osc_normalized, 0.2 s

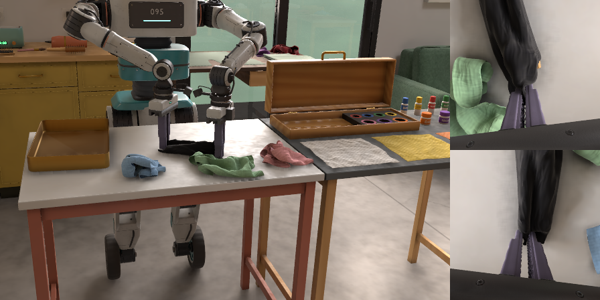R 459 -28 16, 0 0 -100, 82 -58 0, 10. L 570 136 14, 0 0 -100, -82 58 0, 3. Base. Camera 2111 -300 618, -90 27 -35, 27 96 3

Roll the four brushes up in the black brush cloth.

[-0.003, 0.000, -0.001, -0.002, -0.007, -0.001, 0.92, 0.000, 0.000, 0.000, 0.000, 0.000, 0.000, 0.97, 0.000, 0.000, 0.000]
